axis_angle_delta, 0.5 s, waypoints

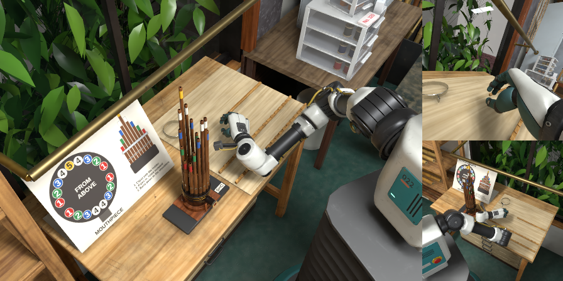R 170 -633 85, 9 -68 -73, -44 -69 58, 13, tips 14 33 124, 23 61 126, 6 61 126, -10 40 66, -22 40 59. Base. Camera 629 216 1136, -28 -58 -76, -90 43 0

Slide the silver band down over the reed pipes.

position: 4.4 -9.2 -0.7; rotation: 0.60 -0.32 -0.73 31.4; gripper: 1.3; thumb: -0.1 0.0 0.0; index: 0.0 -0.1 0.0; ring: 0.0 0.0 0.0; little: 0.0 0.0 -0.1
base: 0.0 0.0 0.0
